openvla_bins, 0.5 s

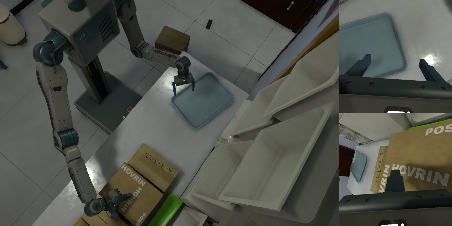R -213 440 1319, 71 -5 70, -24 92 30, 0. L 91 -138 1570, 7 70 71, -96 25 -16, 110. Camera 1614, 7 -34 -94

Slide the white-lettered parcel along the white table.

132 135 150 128 127 130 1 128 128 128 128 128 128 255
